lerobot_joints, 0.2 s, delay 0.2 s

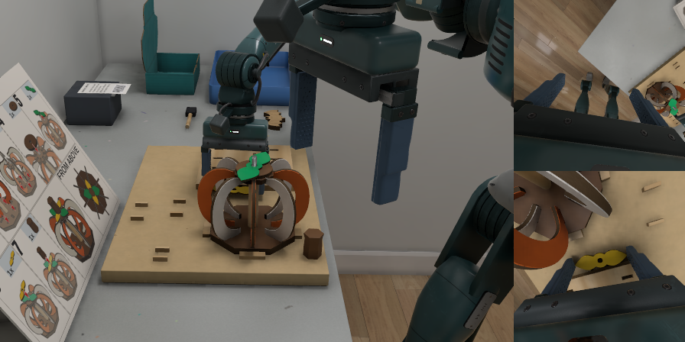R joints 51 86 -76 113 -99 61 -28, 355 -397 47, 9 11 -99, 83 -56 1, 88. L joints 111 22 -94 76 -72 99 -125, 512 93 338, 0 0 -100, 0 -100 0, 110. Torso joints 416. Base. Camera 820 475 563, -45 -77 -44, -87 50 2
{"right_j1.pos": 51.2, "right_j2.pos": 86.0, "right_j3.pos": -76.2, "right_j4.pos": 112.7, "right_j5.pos": -99.0, "right_j6.pos": 60.8, "right_j7.pos": -28.5, "right_grip.pos": 80, "left_j1.pos": 110.9, "left_j2.pos": 21.6, "left_j3.pos": -93.8, "left_j4.pos": 75.9, "left_j5.pos": -72.0, "left_j6.pos": 98.6, "left_j7.pos": -125.0, "left_grip.pos": 100, "t1.pos": 416.1, "forward.pos": 0.0, "left.pos": 0.0, "turn_left.pos": 0.0}

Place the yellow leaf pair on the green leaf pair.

{"right_j1.pos": 57.5, "right_j2.pos": 89.3, "right_j3.pos": -68.5, "right_j4.pos": 119.2, "right_j5.pos": -93.0, "right_j6.pos": 72.9, "right_j7.pos": -23.2, "right_grip.pos": 71, "left_j1.pos": 110.9, "left_j2.pos": 21.7, "left_j3.pos": -93.8, "left_j4.pos": 75.9, "left_j5.pos": -72.0, "left_j6.pos": 98.6, "left_j7.pos": -125.0, "left_grip.pos": 100, "t1.pos": 416.1, "forward.pos": -0.1, "left.pos": 0.0, "turn_left.pos": 0.0}
